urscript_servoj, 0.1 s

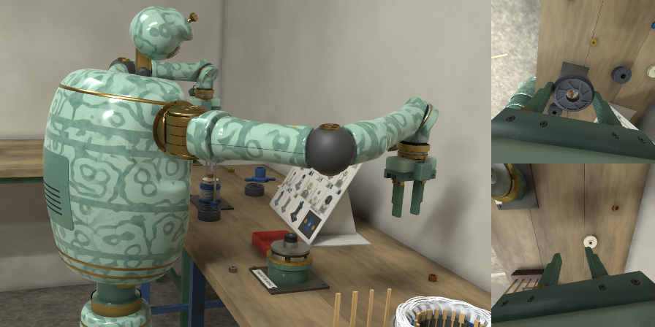R joints 98 71 -82 85 133 -124 -29, 472 -492 1065, 0 0 -100, 100 -9 0, 45. L joints 126 59 -119 77 -111 109 -126, 515 455 1092, 0 1 -100, 96 -26 0, 73. Torso joints 340. Base. Camera -549 -1292 1412, 57 79 -20, 82 -57 5
servoj([1.7103, 1.2461, -1.4285, 1.4782, 2.3137, -2.1606, -0.4989]) # right
rq_move(150) # right
servoj([2.1906, 1.0341, -2.0793, 1.3453, -1.9309, 1.8995, -2.2013]) # left
rq_move(87) # left
set_torso([0.340])
set_base([0.000, 0.000, 0.0000])

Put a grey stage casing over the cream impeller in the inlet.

servoj([1.7126, 1.2439, -1.4297, 1.4818, 2.3151, -2.1632, -0.4917]) # right
servoj([2.1883, 1.0348, -2.0795, 1.3392, -1.9292, 1.8977, -2.2070]) # left
rq_move(101) # left
set_base([-0.001, -0.031, -0.0001])
